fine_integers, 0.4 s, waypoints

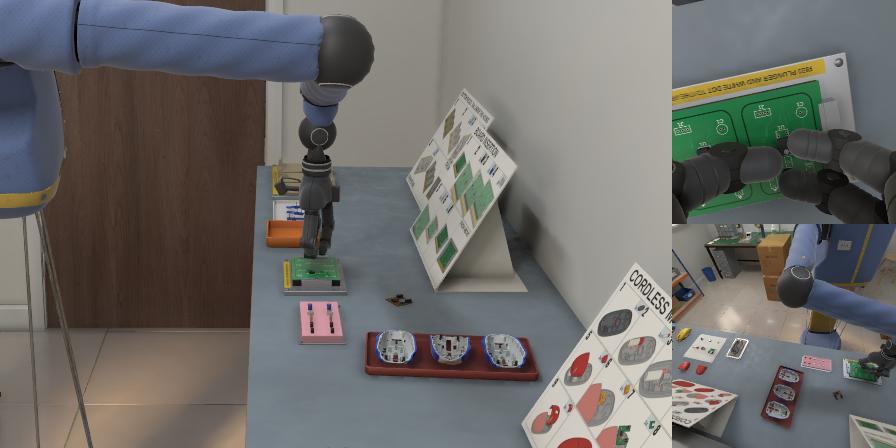R 671 143 824, 0 5 -100, 37 93 5, 0, tips 0 -12 158, 15 12 161, -15 7 159. Base. Camera 328 -2058 1554, 17 94 -29, 99 -17 2
67133,14348,82401,-5887,-30798,-737,0,0,-1242,15841,1517,1180,16097,-1517,745,15855,0,0,0

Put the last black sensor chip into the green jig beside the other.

67257,14289,81758,-6028,-30819,-854,0,0,-926,15664,1517,643,15819,-1517,806,15915,6,-9,-1
